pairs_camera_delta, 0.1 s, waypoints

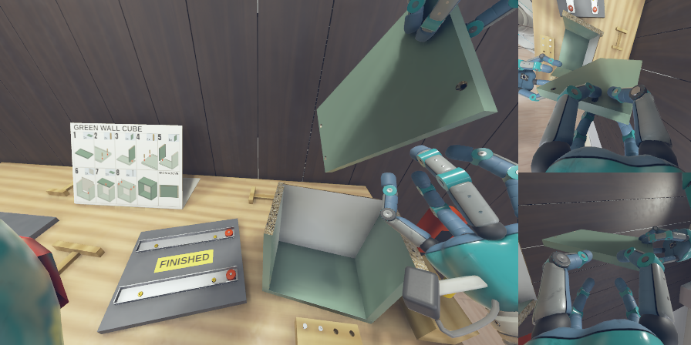R 187 -3 201, -13 -81 58, 78 -44 -45, 50, tips 0 -32 123, 31 0 123, 0 31 123, -32 0 123. L 185 -158 190, -15 58 80, -77 -58 28, 21, tips 0 15 121, 15 0 121, 0 -19 122, -18 0 121. Base. Head 36 34. Camera 478, 0 -82 -57

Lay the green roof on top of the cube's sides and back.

R: position x=-4 y=-9 z=+8 rotation rx=-0.1 ry=+0.3 rz=-0.4 grip=-24 thumb thumb_x=+0 thumb_y=+13 thumb_z=-4 index index_x=-18 index_y=+0 index_z=-6 middle middle_x=+0 middle_y=-18 middle_z=-6 ring ring_x=+18 ring_y=+0 ring_z=-6 | L: position x=+1 y=+0 z=+0 rotation rx=+0.8 ry=+0.4 rz=+0.5 grip=-15 thumb thumb_x=+0 thumb_y=-16 thumb_z=-10 index index_x=-27 index_y=-6 index_z=-20 middle middle_x=-1 middle_y=+34 middle_z=-26 ring ring_x=+30 ring_y=-6 ring_z=-20 | base forward=-1 left=+0 turn_left=+0.0
